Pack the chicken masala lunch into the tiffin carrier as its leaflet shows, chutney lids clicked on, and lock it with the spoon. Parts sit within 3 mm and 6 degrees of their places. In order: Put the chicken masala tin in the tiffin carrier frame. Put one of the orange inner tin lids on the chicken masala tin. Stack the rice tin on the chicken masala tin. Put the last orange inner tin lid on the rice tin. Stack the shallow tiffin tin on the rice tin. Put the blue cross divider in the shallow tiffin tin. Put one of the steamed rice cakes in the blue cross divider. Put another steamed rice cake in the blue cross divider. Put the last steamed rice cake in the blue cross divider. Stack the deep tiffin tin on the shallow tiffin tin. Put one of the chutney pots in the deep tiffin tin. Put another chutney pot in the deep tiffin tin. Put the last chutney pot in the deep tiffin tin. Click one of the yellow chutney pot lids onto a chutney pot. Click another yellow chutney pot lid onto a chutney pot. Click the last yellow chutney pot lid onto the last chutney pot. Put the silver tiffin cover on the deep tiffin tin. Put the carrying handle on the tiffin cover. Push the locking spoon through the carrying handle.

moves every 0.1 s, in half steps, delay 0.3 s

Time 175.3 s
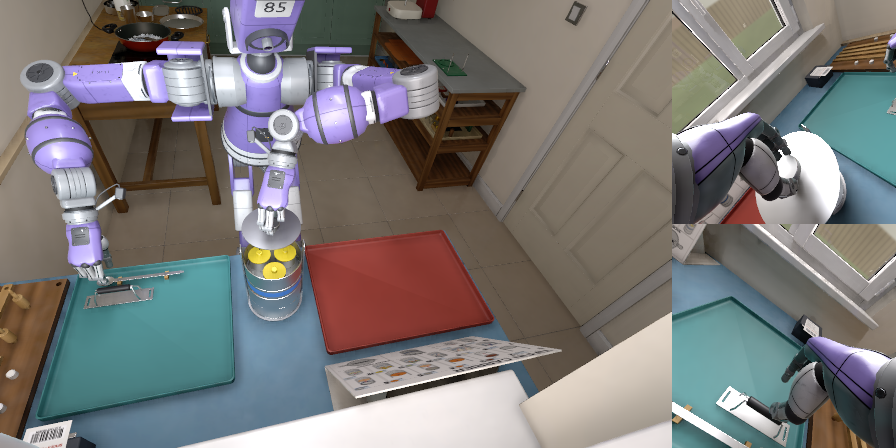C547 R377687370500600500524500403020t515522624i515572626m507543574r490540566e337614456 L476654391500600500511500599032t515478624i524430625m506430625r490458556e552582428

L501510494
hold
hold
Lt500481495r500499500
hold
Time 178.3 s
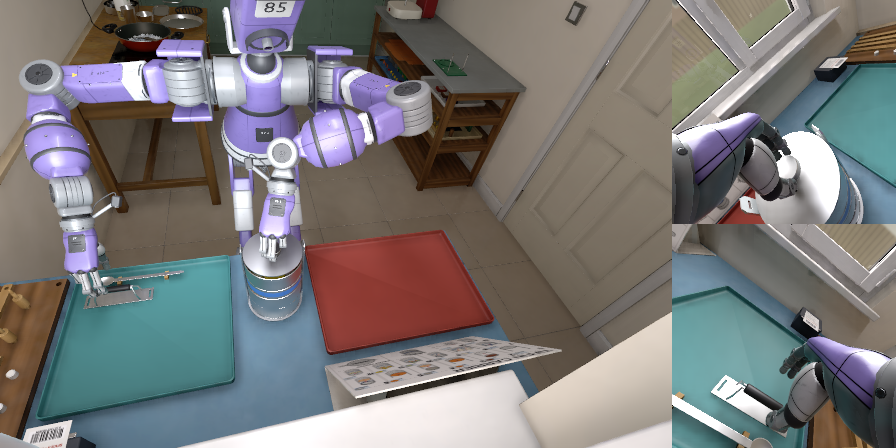C547 R374692370499600500523500403055t515512625i523582626m506583625r490540566e337614455 L478662379500600500506500600032t514478624i524430625m506430625r490457556e550590423

R503552503t500502500i500495500m500495500r499500500 Lt499501500i500499500m500499500
R502532502t500503500i500495500m500495500r500500501 L500500500t499501500i500499500m500499500
Rt499502501i500496501m500496501r500500501 Lt500501500i500498500m500498500
Rt500504500i500495500m500495500 Lt500502500i500498500m500498500
Rt500504500i500494500m500495500 Lt500505500i500494500m500494500r500501501
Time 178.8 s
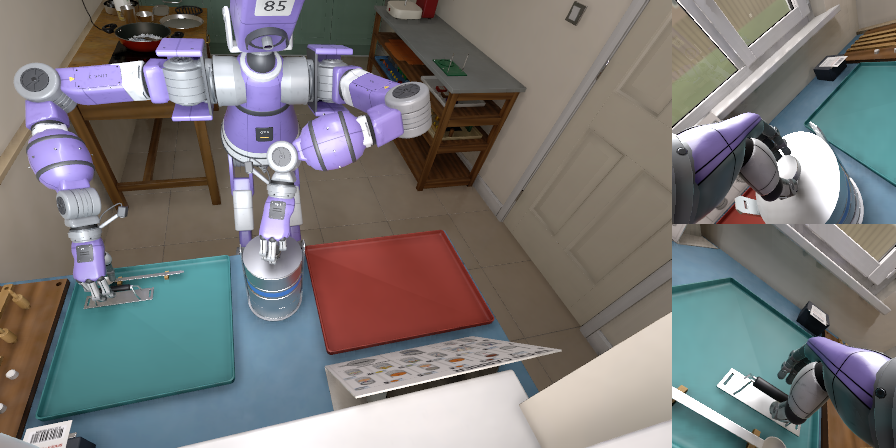C547 R376702371500600501523501403032t516524624i524571625m506571624r490540565e338613448 L478664379500600499506501600035t514479624i524429625m506429626r490457556e549590423

Rt500505500i500493500m500495500 Lt500508500i500491500m500491500r500501505
Rt500504500i500494500m500495500 Lt501506500m500493500r500503507
Rt500504500i500494500m500495500 Lr500502507
Rt500505500i500499499m500495500 Lr500501505
Rt500505500m500495500
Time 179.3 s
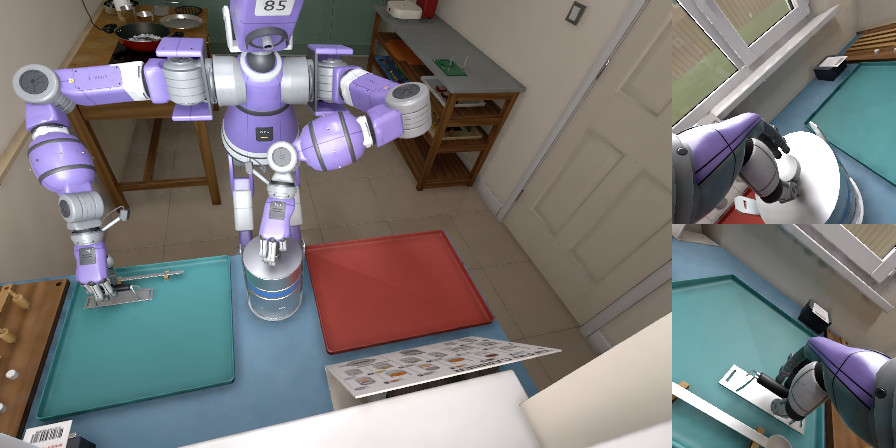C547 R375704371500600501523501403021t515528624i524563626m506564625r490540566e339613447 L478664379500600499506501600047t514484624i524423625m506422626r490458558e549591423

Rt500502499i500497499m500499499
Rt500508497i499492498m500496497r500500498 Lr500500501
Rt501516494i498489497m499492495r500500497
Rt502521493i498489497m499491496r500500497
Rt502520493r500500497
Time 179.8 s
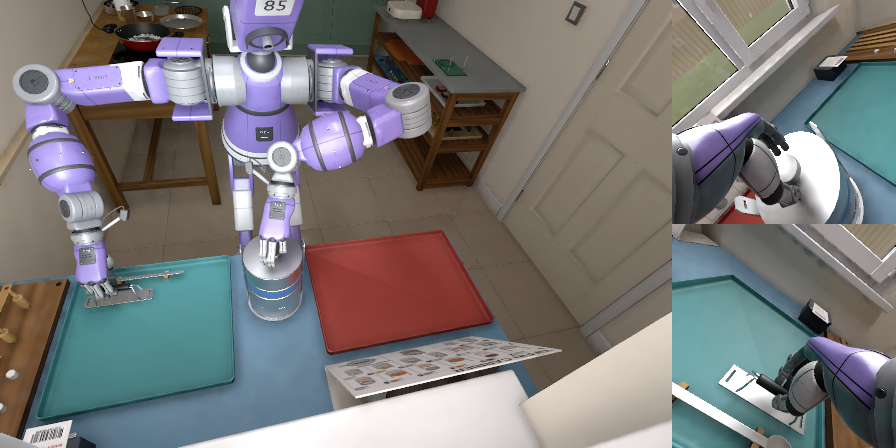C547 R375704371500600501523501403013t515532625i524560625m507560626r490540566e339613447 L478664379500600499506501600054t515488624i524419625m506419626r490459565e549591423

Rr500500497
Ri498489496r500500497
R502496500r500500497 L500496500
R502476498 L502478500500502500500
R509452498r500501497 L504456499500504500500
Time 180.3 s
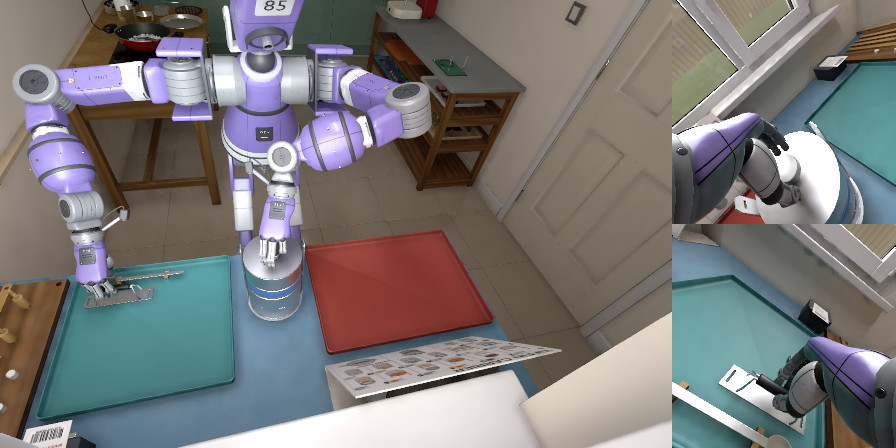C547 R375704371500600501523501403011t515533624i524558626m506559625r490540562e339613447 L478664379500600499506501600054t515488624i524419625m506419626r490460566e549591423

R529428498e493492521 L519450496500512500500
R552416498 L537456490500522500500
R571412496r500501499 L557468482500532500500
R581414496 L568480479502538500500
R585416497500502500500 L570490479502542500500
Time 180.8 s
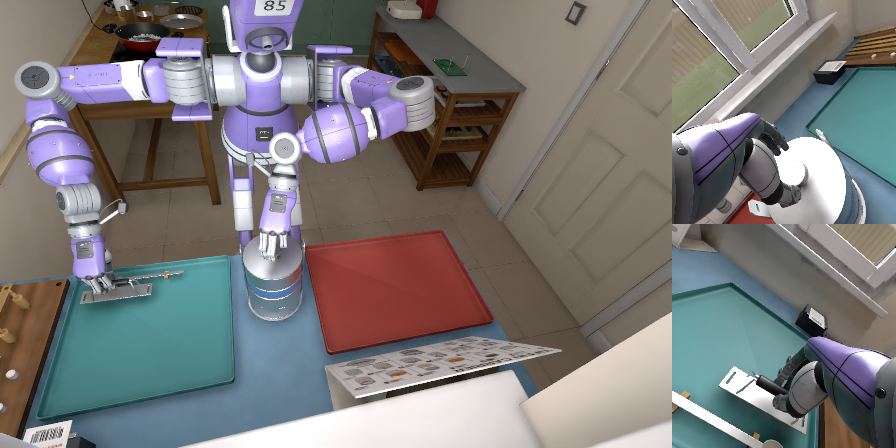C547 R378695371500600500523500403011t515533624i524558626m506559625r490541557e338613451 L480657379500600499510501599054t515488624i524419625m506419626r490460566e552587426

R587416495 L573498478500542500500
R585418495 L571508477500542500500e538518540
R587416495 L571516475500542500500e532524532
R587420497 L569520475498542500500e524530522
R589420498 L571522477498542500500
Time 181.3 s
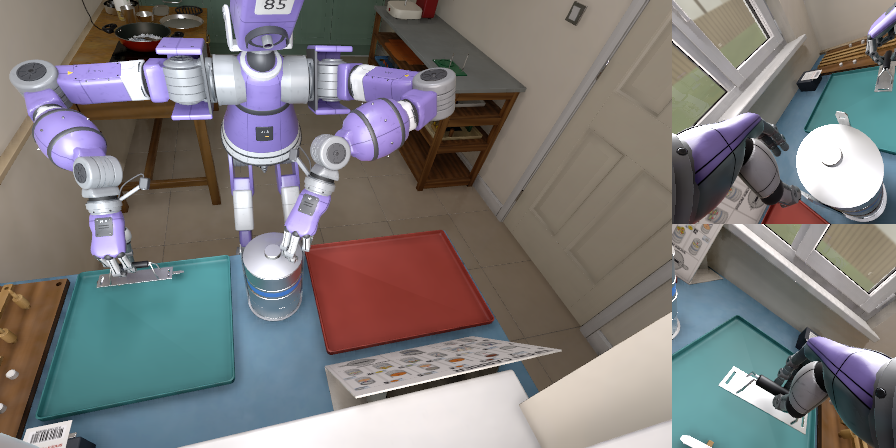C547 R398674370500600500522500402011t515533624i524558626m506559625r490542556e339610445 L496652374500600500542500591054t515488624i524419625m506419626r490460566e566588439

R594426503500502500500 L571526477500542500500
R597430506 L571528477500542498500
R603438509 L571530477500544498500
R606444512 L569530477500544500500
R609458517e586454421 L567528476500542500500
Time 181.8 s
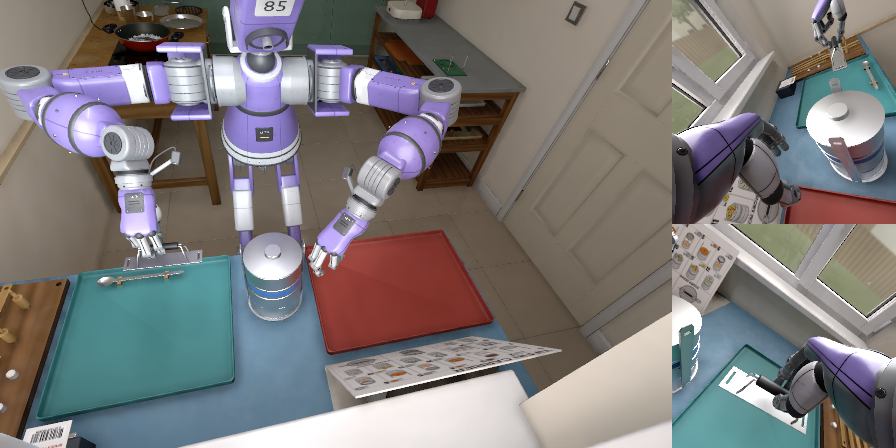C547 R420653369500600500521500402011t515533624i524558626m506559625r490542556e347603427 L514657368500600500571500570054t515488624i524419625m506419626r490460566e573597444

R611468519500502500500e597454426 L567526478500540500500
R614480522e606458432 L555522482500534498500
R614492522e614466440 L542518487498526498500
R610502523e614476450 L522510493498514498500
R602510521e607484461
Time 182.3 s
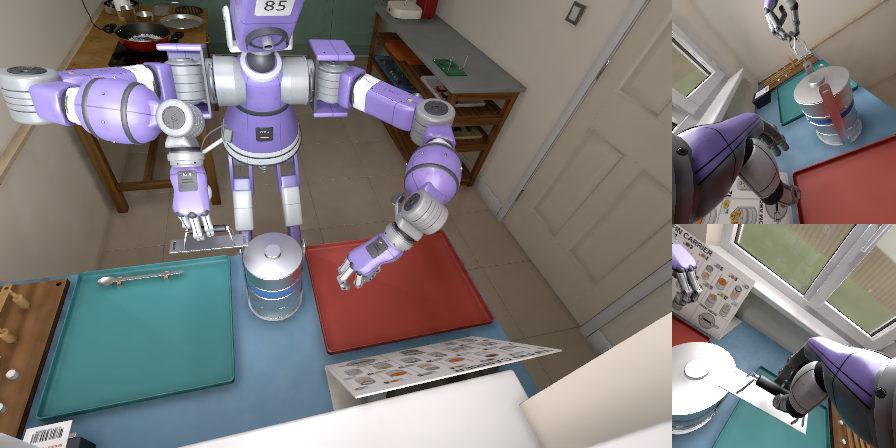C547 R448640373500600500520500402011t515533624i524558626m506559625r490542556e367592406 L532664362499600500592500539054t515488624i524419625m506419626r490460566e570608439

R580518518e589500471 L500502500
R555516512e561502483 L500498498500500500500
R527516506
R514514503498502500500
hold
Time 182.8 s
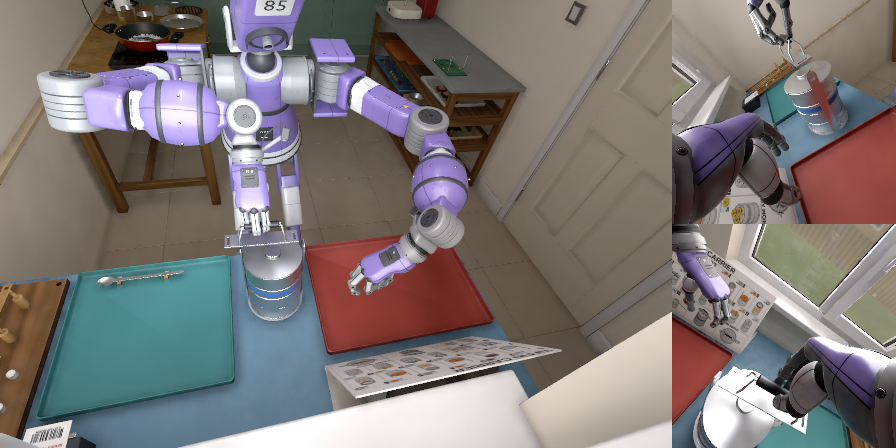C547 R475641378499600500520500402011t515533624i524558626m506559625r490542556e394586394 L537667360500600500596500528054t515488624i524419625m506419626r490460566e567610435

R502502500500500500500
hold
R500500500
hold
R498502500503502497500
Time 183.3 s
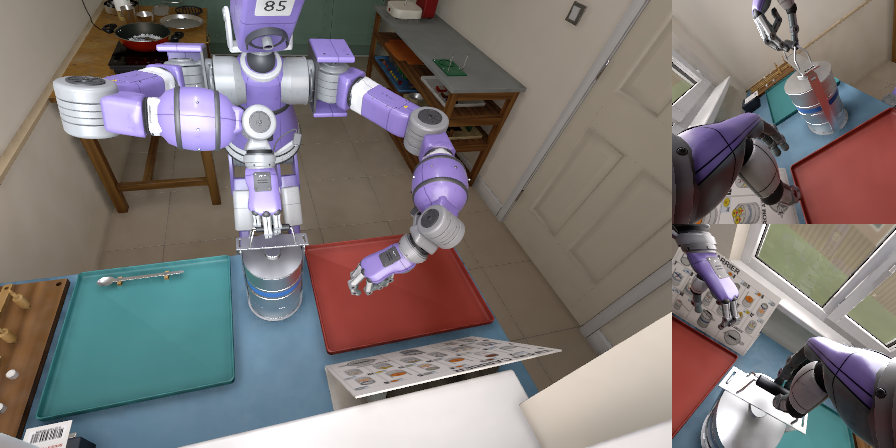C547 R479644379500600500519500402011t515533624i524558626m506559625r490542556e399587392 L537667360500600500596500528054t515488624i524419625m506419626r490460566e567610435

R496504499503506495500
R494506499
R498508500500502498500t504519493i497488495r500501499
R500512500
R500512500
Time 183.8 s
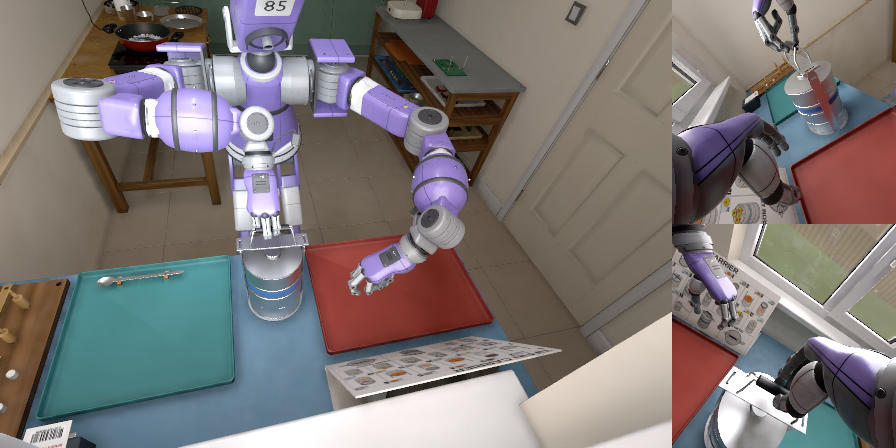C547 R478645379502600501518501402011t515533624i524558626m506559625r490542556e398588392 L537667360500600500596500528054t515488624i524419625m506419626r490460566e567610435

R500512500
R500510500
R500512500
R500512500
R500512500
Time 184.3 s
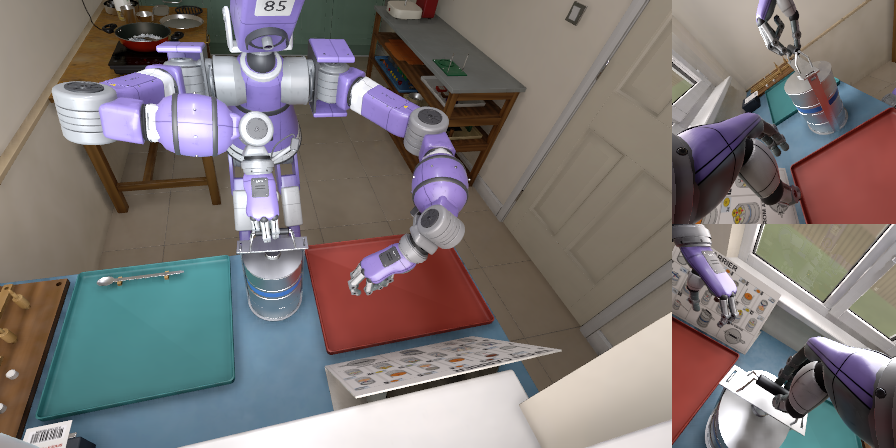C547 R478647379503600501517501401010t515532624i523558625m506558625r490543555e398590392 L537667360500600500596500528054t515488624i524419625m506419626r490460566e567610435

R500512500
R500512500
R500510500t502511497i499494498m500496499
R500506500t500501500i500499500m500499500
R500504500t500499500i500501500m500501500
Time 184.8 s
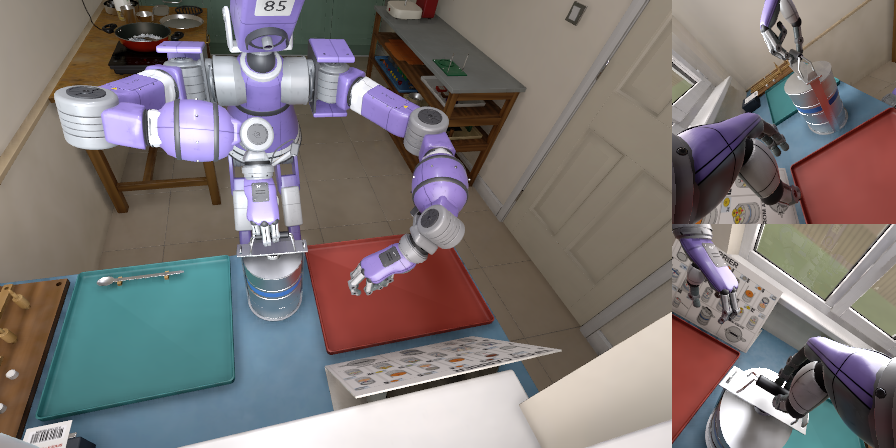C547 R478651379503600501517501401010t515532624i523557625m506558625r490543555e398592391 L537667360500600500596500528054t515488624i524419625m506419626r490460566e567610435

Rt500499500i500501500m500501500
Rt500498500i500502500m500502500
Rt500498500i500502500m500503500
Rt500495500i500508500m500507500r500499503
Rt500497500r500499505
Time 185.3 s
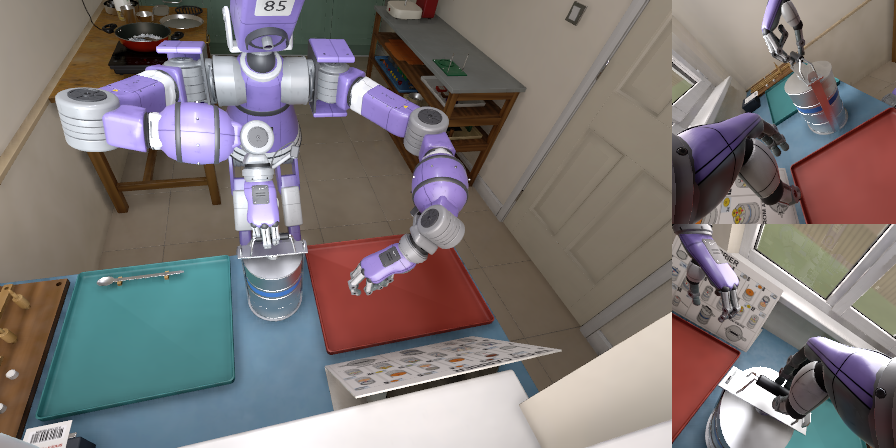C547 R478652379503600501517501401014t515530624i523559626m506560625r490543555e398593391 L537667360500600500596500528054t515488624i524419625m506419626r490460566e567610435

Ri500505500r500499506
Rr500499505
R500490500i501500500r500499505
R500472500r500499504
R494458499t501503500i500498500m500499500r500499503
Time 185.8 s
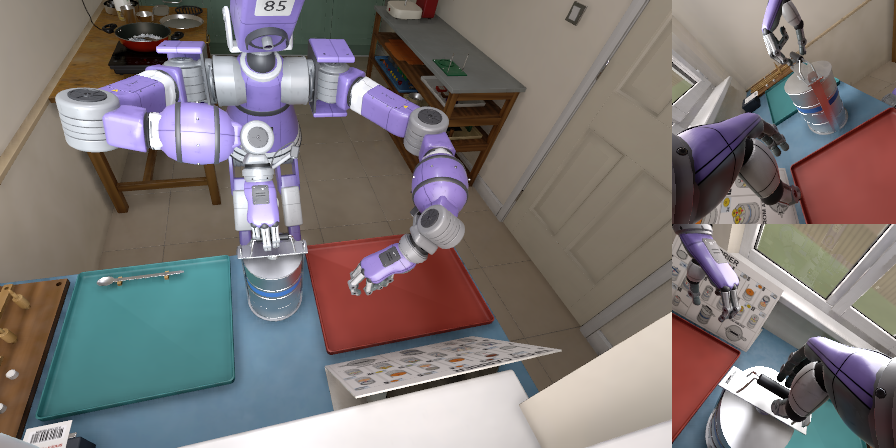C547 R478652379503600501517501401026t515526624i523567626m506567625r490542561e398593391 L537667360500600500596500528054t515488624i524419625m506419626r490460566e567610435

R482460496t501508499i499495499m500497499r500499500e477474511
R461472489t500502500i500498500m500499500r500500501
R435488481500498500500t500499500m500499500
R415510476
R408532479500498502500i500501500
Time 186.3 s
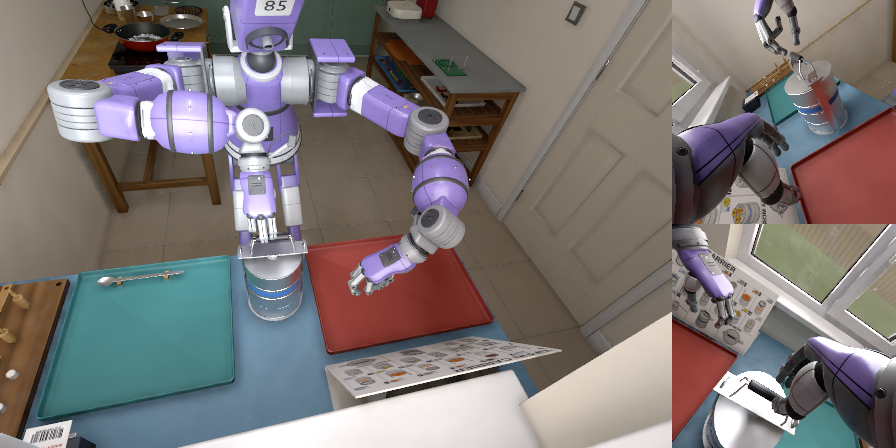C547 R476645378503600501517501401019t515531624i523564625m506565625r490540565e396589392 L537667360500600500596500528054t515488624i524419625m506419626r490460566e567610435

R413554484500498502500e418536535
R424572491500498502500e429538533
R433584495
R437592496500498502500
R441592497 L500498500
